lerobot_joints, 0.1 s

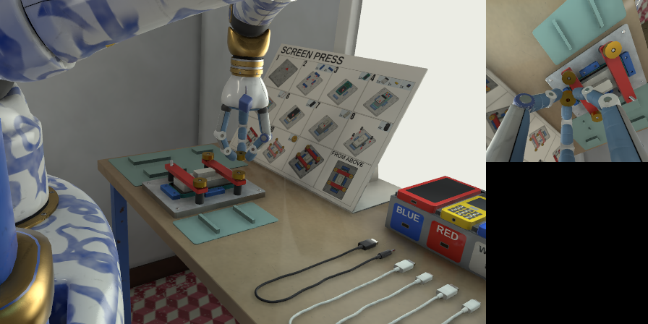R joints -71 -67 -102 105 -70 74 -50, 294 -393 87, -1 0 -100, 76 65 -1, 20, tips 0 -17 146, 16 9 146, -16 9 146. Torso joints 525. Base. Camera -441 -117 359, 88 -33 -35, -33 -94 6
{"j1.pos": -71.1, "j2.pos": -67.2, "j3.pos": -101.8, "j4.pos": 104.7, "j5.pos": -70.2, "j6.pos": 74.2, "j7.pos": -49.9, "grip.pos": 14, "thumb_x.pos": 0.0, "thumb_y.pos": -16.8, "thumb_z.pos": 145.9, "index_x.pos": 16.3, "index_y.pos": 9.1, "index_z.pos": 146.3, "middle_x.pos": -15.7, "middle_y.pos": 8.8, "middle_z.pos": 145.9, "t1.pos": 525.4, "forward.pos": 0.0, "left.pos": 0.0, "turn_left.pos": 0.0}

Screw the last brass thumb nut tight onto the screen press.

{"j1.pos": -71.8, "j2.pos": -68.7, "j3.pos": -99.6, "j4.pos": 107.4, "j5.pos": -71.6, "j6.pos": 75.3, "j7.pos": -68.5, "grip.pos": 4, "thumb_x.pos": 0.0, "thumb_y.pos": -9.4, "thumb_z.pos": 143.2, "index_x.pos": 5.9, "index_y.pos": 2.9, "index_z.pos": 141.2, "middle_x.pos": -5.8, "middle_y.pos": 3.6, "middle_z.pos": 141.3, "t1.pos": 525.4, "forward.pos": 0.0, "left.pos": 0.0, "turn_left.pos": 0.0}
